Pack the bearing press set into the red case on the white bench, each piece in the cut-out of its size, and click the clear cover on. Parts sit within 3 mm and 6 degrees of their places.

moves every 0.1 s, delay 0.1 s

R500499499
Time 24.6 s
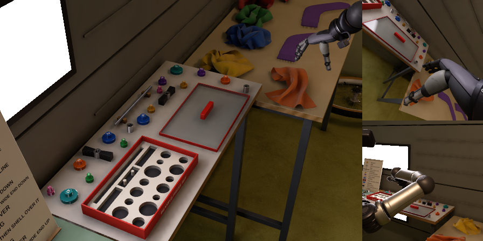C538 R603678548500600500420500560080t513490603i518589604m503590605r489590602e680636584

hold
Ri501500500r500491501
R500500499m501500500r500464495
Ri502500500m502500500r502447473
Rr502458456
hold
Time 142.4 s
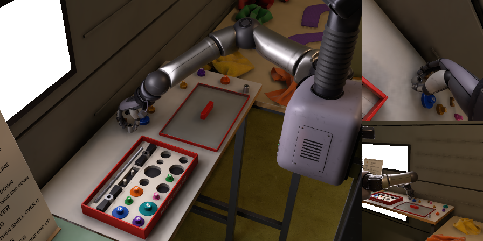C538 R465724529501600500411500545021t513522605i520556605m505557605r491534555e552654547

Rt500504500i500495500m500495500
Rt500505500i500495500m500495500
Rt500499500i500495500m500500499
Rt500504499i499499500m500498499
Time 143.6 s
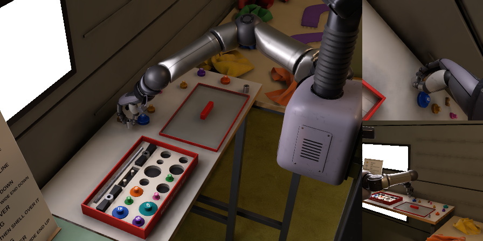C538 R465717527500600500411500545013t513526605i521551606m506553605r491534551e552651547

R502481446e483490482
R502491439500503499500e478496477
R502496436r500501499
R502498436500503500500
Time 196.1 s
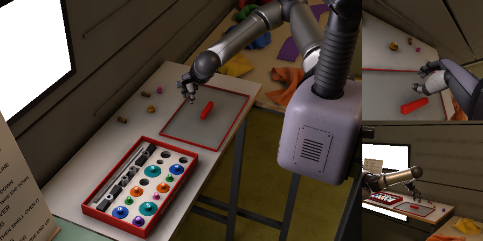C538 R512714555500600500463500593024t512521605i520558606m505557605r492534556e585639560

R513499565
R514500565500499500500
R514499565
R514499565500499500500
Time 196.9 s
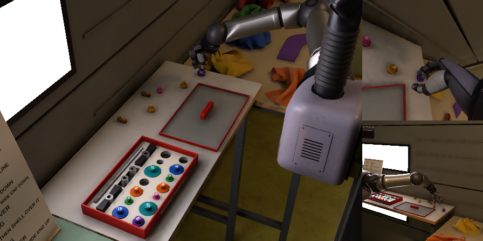C538 R521714600500600499461501592024t512521605i520558606m505557605r492534556e601646562

R505511527
R502509513
hold
R501501500500500500500
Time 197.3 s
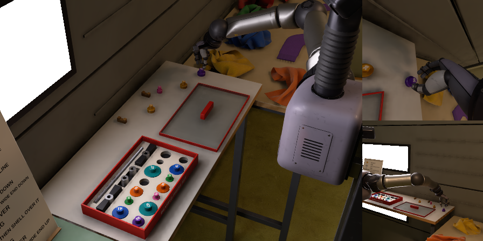C538 R524718612500600500461500592024t512521605i520558606m505557605r492534556e599648563

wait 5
R499498498
hold
hold
R500499498
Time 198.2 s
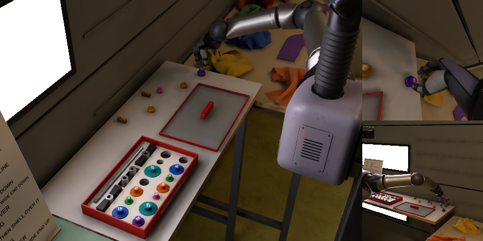C538 R524718612500600500461500592024t512521605i520558606m505557605r492534556e599648563

hold
hold
R499506499
R499513500
R499515500
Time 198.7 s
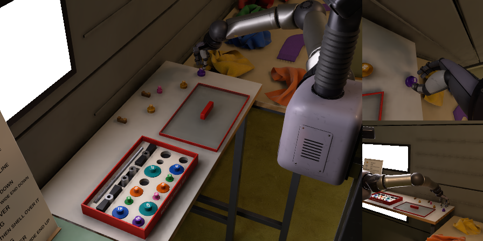C538 R524719612500600500461500592024t512521605i520558606m505557605r492534556e599648563

R499513499
R500508499
hold
hold
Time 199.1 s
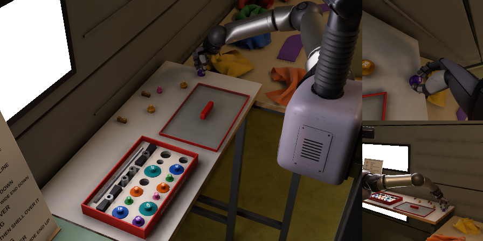C538 R523723612500600500461500592024t512521605i520558606m505557605r492534556e597649563

hold
Rt500505500i500494500m500496500
Rt500506500i500493500m500495500
Ri500493499m500495500
Rt500505500i500492499m500495500
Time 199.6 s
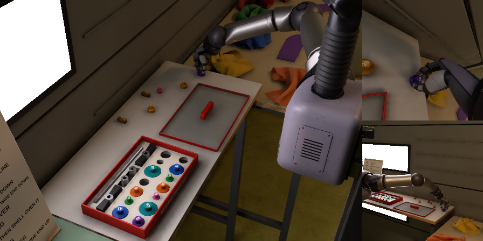C538 R523724612500600500461500592015t512525605i520552606m505554605r492534556e596649563

Rt500505500i500497500m500495500
Rt500501500i500499500m500499500
Rt501506498i499498499m500498499r500500499
Rt501509497i499496498m500497498r500500497
R500497499t501507498i499497499
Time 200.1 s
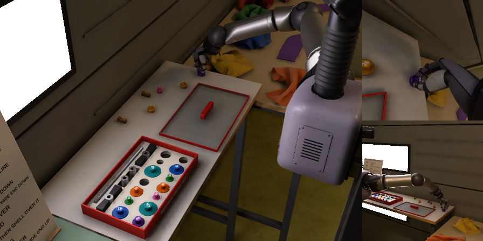C538 R523724612500600500461500592012t512526605i520550606m505551606r492534555e596649563

R500486498500498500500t501508498i499496499m500495498
R499474495500496500500r500500498
R495465480500491500500i499495499r500500498
R491463463500486500500e524498498
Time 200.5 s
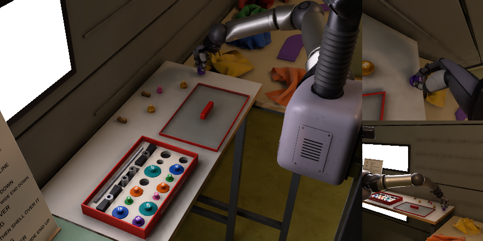C538 R523720612500600500459501591010t513527605i520549606m505551605r492534552e598648563

R487472446500481500500t500508498r500501498
R484483437500479500500
R483493432500479500500r500501498
R482497430500479500500
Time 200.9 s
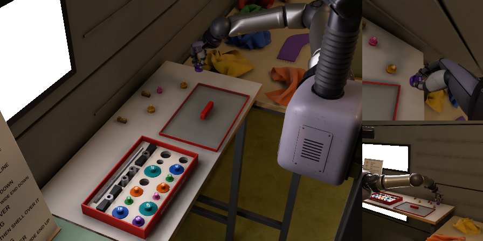C538 R519710596500600500442500582010t513527605i520549606m505551605r492534550e605648562

R483499430500479500500r500501499
R483499430500479500500
R483500430499479500500
R482499430499478500500
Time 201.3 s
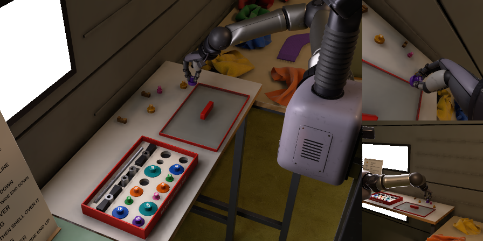C538 R513710573500600500424500565010t513527605i520549606m505551605r492536548e604646562

R483500430499478500500e476490498
R483500429500479500500e473489498
R483500429500479500500e468488496
R483499430500479500500e464487494
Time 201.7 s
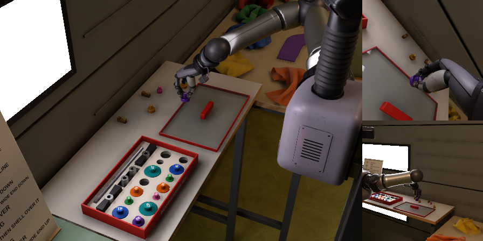C538 R507710549500600500410500544010t513527605i520549606m505551605r492536548e597642561

R483499430499479500500
R483500430499479500500
R483500430499479500500
R483501430500479500500
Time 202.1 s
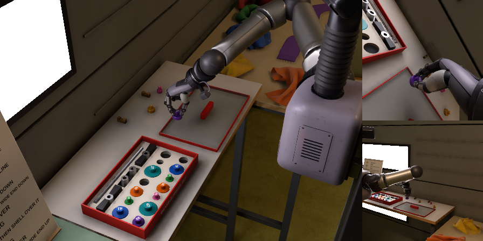C538 R501710526500600500402500520010t513527605i520549606m505551605r492536548e583637559

R484505433500479500500e454497481
R486511440500481500500
R490517456499484500500
R494519472499489500500
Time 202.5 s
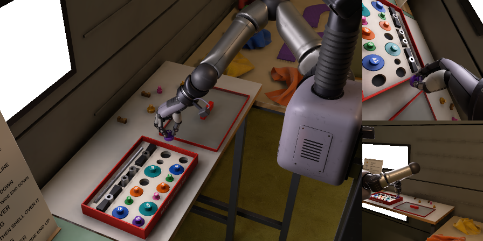C538 R495712503501600501400501496010t513527605i520549606m505551605r492536548e567635552

R497514487499493501500
hold
R500502498
R500500499500500500500
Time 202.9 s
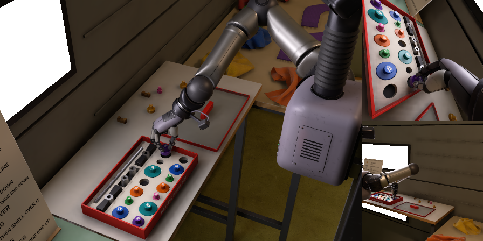C538 R494717496500600500401500485010t513527605i520549606m505551605r492536548e561638550

hold
hold
R500500499
R500502499
R500504499
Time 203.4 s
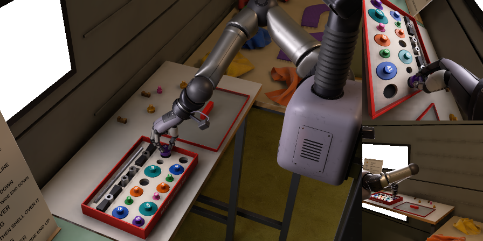C538 R494717496500600500401500485010t513527605i520549606m505551605r492536548e561638550

R500506499
R500506499
R501507499
R501507499
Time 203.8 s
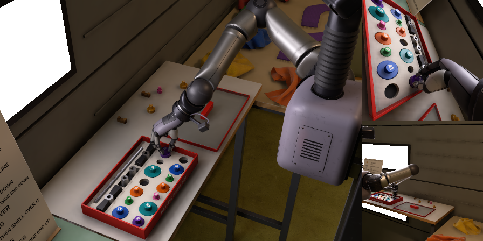C538 R494719496500600500401500485010t513527605i520549606m505551605r492536548e561639550

R500507499500500501500
R500505499
R500503499
hold
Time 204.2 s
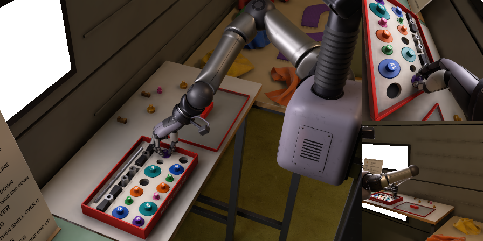C538 R494722496500600500401500485010t512527605i520549606m505551605r492536548e560641550

hold
Rt500507498i500497499m500497499
Rt500502500i500499500m500499500
Rt500499500i500501500m500501500
Rt500498500i500503500m500502500
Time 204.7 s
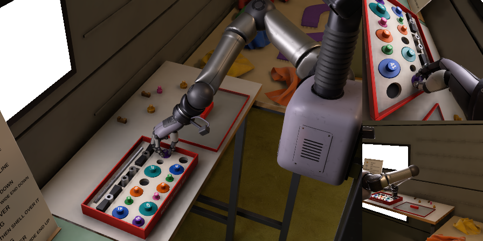C538 R494722496499600500401499485011t512526605i520548606m505551606r492536548e560641550

Rt500497500i500504500m500503500
Rt500496500i500505500m500504500
Ri500508500m500507500r500499503
Ri500505500m500507500r500499504
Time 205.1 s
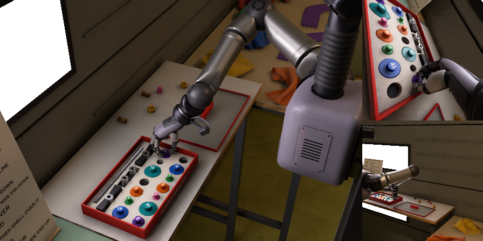C538 R494722496499600500401499485019t512523605i520553606m505554605r492536548e560641550

Rr500499505
Rm500499500r500499504
R500498499t501500500
R500489501500501500500t501500499r500500502
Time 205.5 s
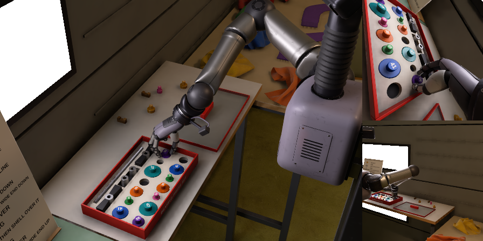C538 R494722496500600500401499485024t512521605i520557606m505559605r492534554e560641550

R499479506500502500500r500500501
R495476523501505500500e517486505
R490479541501508500500e523489509
R487487557500510500500e524495511
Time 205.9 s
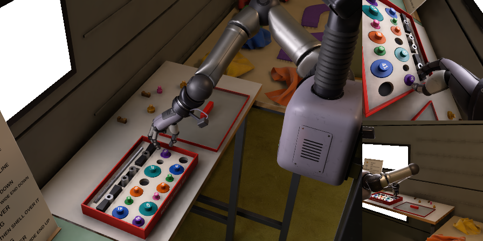C538 R493716501499600500401499489023t513522604i520557606m505558605r492534555e563637551

R485493564500510500500e521499510
R485497565500510500500e518502509
R484499565500511500500e513504507
R485499565500511500500e509504505
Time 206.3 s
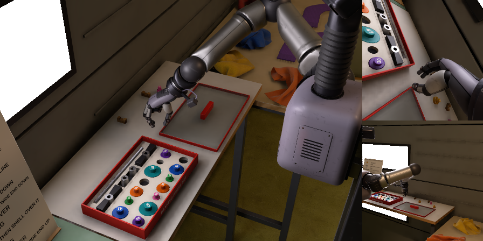C538 R488713522500600500400500501023t513522604i520557606m505558605r492534555e570637554

R485500565500511500500e506507505
R485502563501510500500e502509504
R487505558501510500500
R490509544501508500500
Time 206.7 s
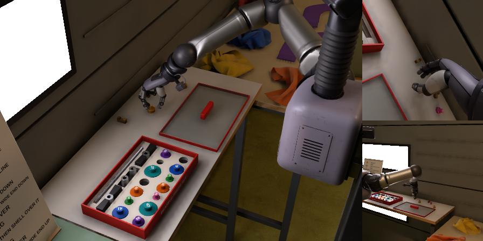C538 R483714545500600500401500513023t513522604i520557606m505558605r492534555e573639556

R493512529500506500500
R496510515
hold
hold
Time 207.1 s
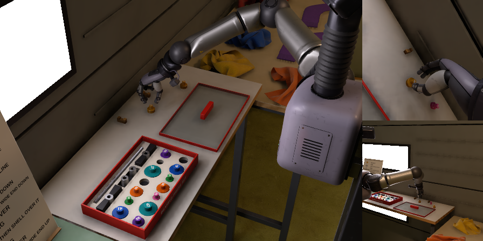C538 R480718555500600499402500520023t513522604i520557606m505558605r492534555e571642556

hold
hold
R500506498t500501500i500497499m500499499
R500513498t500505499i499495499m500497499r500500498
R501516499t500500501i500498500m500499500r500499500
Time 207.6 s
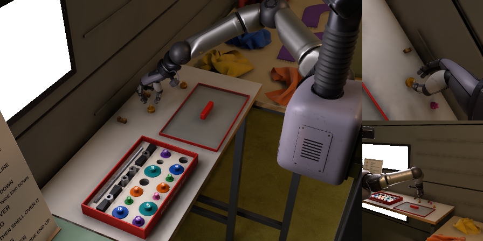C538 R480718555500600499402500520023t513522604i520557606m505557605r492534555e571643556

R501513499t500504500i500498500m500498500r500500499
R501508499t500499500i500502500m500500501r500500501
Rt500499500
hold
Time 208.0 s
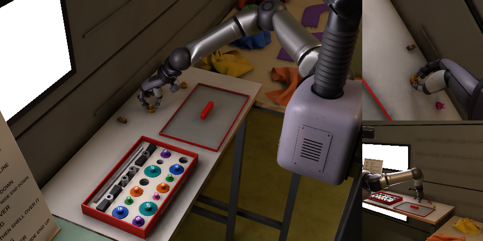C538 R480723555500600499402500520017t513525604i520554605m505555605r492534555e569644556

hold
Rt500503500i500497500m500495499
Rt500504500i500496500m500494499
Rt500504500i500496500m500495500
Rt500504500i500496500m500502500
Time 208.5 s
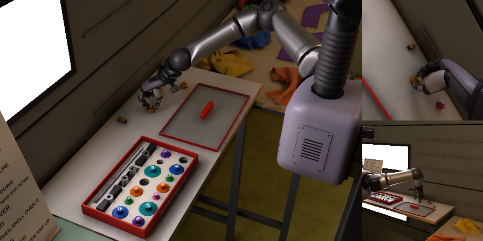C538 R480724555500600499402500520015t513525604i520553605m505552605r492534555e569645556

Rt500504500i500496500m500503500
Rt500504500i500496500
Rt500504500i500495500
Rt500499500i500495500
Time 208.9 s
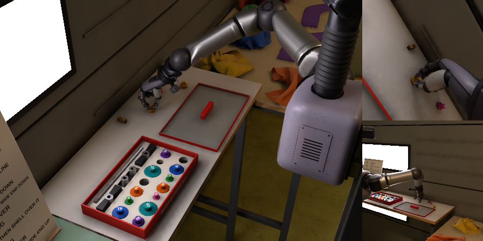C538 R480724555500600499402500520009t513529604i520549605m505553605r492534555e569645556

R500499499t500503499i500499499m500499500
Rt500505499i499499499m500497500r500500498
R500497499
R500488498t500503499m500497499r500500497
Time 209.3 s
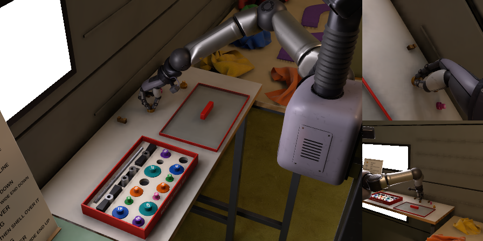C538 R480724555500600499402500520005t513532604i520546605m505553605r492534555e569645556

R500477496t500503499i500499500
R500467484r500501498
R501464468m500497499
R500471452t500504499r500501499
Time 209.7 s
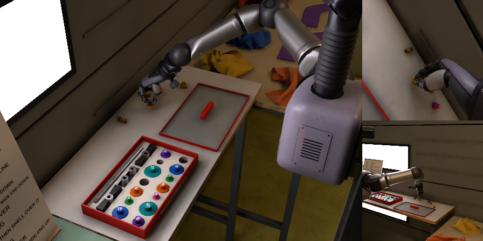C538 R480718554500600499402500520004t513532604i519545605m505552605r492534552e571642556

R500482441
R500492435i500499500r500500499
R500497433t500505498i500498499m500496498e479490485
R501498433t500506498m500495498r500500498e476493483
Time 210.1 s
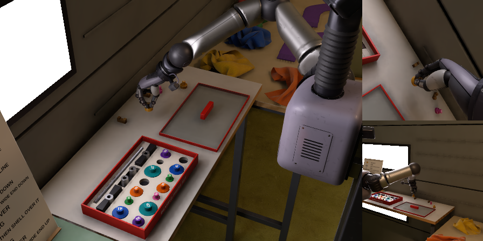C538 R480710536500600500402500520003t513533604i519545605m505552605r492535551e568635553

R501499433r500501498e474494481
R501499432e471494477
R500499432e469495474
R500499432e468496471
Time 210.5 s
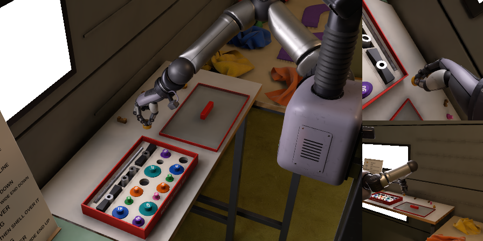C538 R480710514500600500402500520002t513533604i520544604m505552605r492536549e560632546

R500500432e467497467
R501500433e467499464
R501501434e468501461
R501506438e470505461
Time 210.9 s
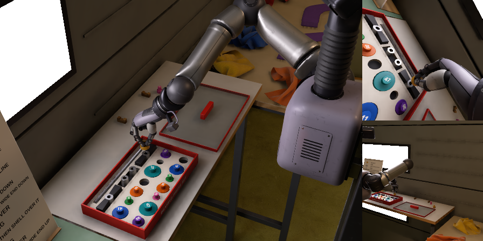C538 R480710491500600500402500520002t513533604i520544604m505552605r492536549e549631536

R501512444e472509462
R500517459e478512471
R500518475
R501514489t500503499i500501501m500496499
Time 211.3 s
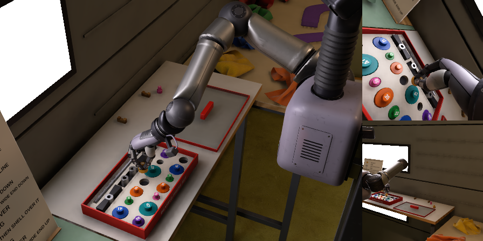C538 R480713472500600500402500520002t513533604i520544604m505552605r492536549e539633523

R501507496r500500501
hold
Rt499503499r500499501
hold
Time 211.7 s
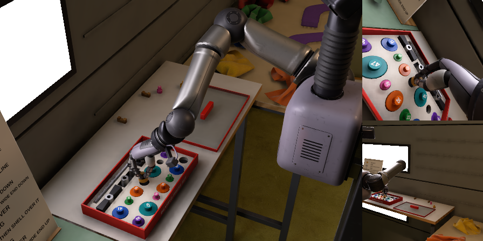C538 R480717469500600500402500520003t513533604i520545605m506552606r492536549e537635521

hold
hold
hold
R501500501
hold
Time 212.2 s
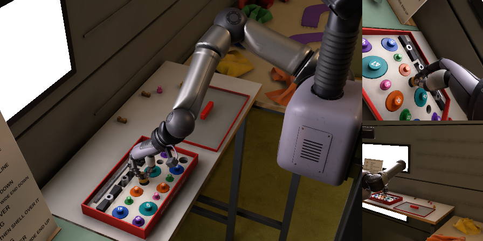C538 R480717469500600499402500520003t513533604i520545605m506552606r492535550e537635521

hold
hold
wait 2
R501501499501500500500
R501502498
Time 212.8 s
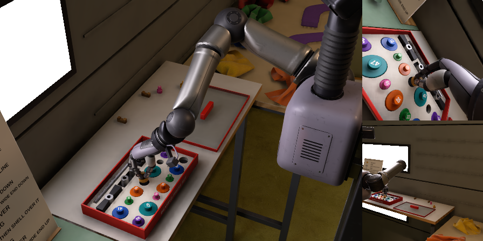C538 R480717469500600499402500520003t513533604i520545605m506552606r492535550e537635521

R502502498
R502503498
R501504499
R501506499
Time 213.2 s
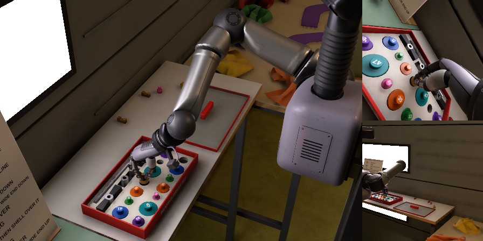C538 R480718469500600500402500520003t513533604i520545605m506552606r492535550e537636521

R500507500
R501507500
R501508500t500504499i500499499
R500506499t500503499
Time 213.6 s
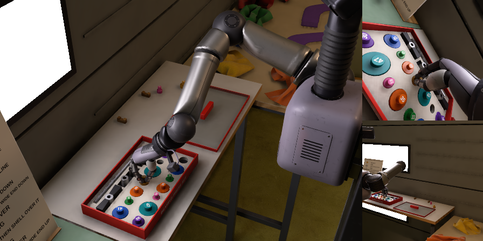C538 R480721469500600500402500520003t513532604i520545605m506552606r492535550e536637520

hold
hold
Rt499505498
Rm499496498
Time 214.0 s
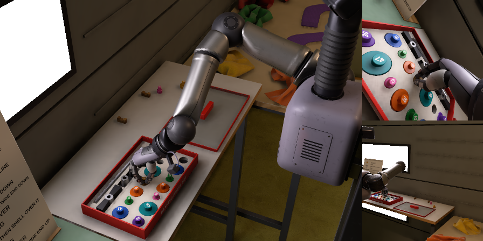C538 R480722468500600500402500520003t514532604i520544604m506551605r492535550e536638520

Rt499506498r500501499
Rt500504499m500497499
Rt500501500m501499500r500499500
Rt500499500i500501500m501501500r500499501
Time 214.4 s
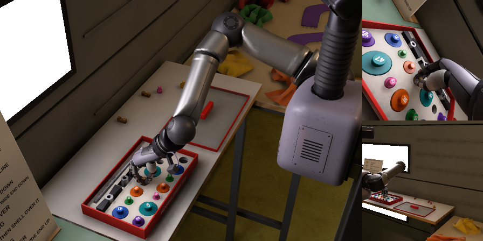C538 R480722468500600500402500520003t514532604i520544604m505551605r492536549e535638520

Rt500498500i500503500m500503500
Rt500497500i500504500m500504500
Rt500496500i500505500m500505500
Rt499494500i500509501m500506501r500500502
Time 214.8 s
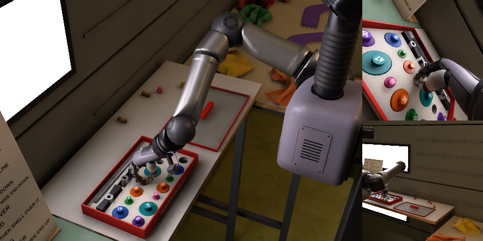C538 R480722469500600500402500520008t514529604i520547604m506554604r492535550e535638520

Ri500507501m500505501r500499504
Rt499496500i500506501m500501500r500499504
Rm500498500r500500503
R501498500i500501500m500497500r500500502
